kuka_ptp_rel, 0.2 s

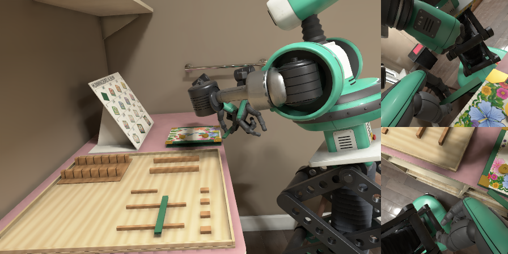R joints 65 36 -55 132 86 -100 67, 277 -14 62, -74 4 -67, 61 46 -64, 4, tips 16 33 124, 16 60 125, 6 44 75, -10 40 66, -22 39 59. L joints 93 0 -81 63 113 -102 -103, 441 -95 27, -3 -3 -100, 98 19 -3, 9, tips 15 -35 124, 24 -59 125, 6 -58 125, -10 -43 56, -22 -42 51. Torso joints 143. Base. Camera -127 1025 385, 54 -80 -26, -84 -54 -7

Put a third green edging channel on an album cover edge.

R: GRIP(4.4)
L: PTP_REL {A1 -0.02, A2 0.13, A3 0.04, A4 -0.20, A5 -0.08, A6 -0.16, A7 -0.30}
L: GRIP(0.0)
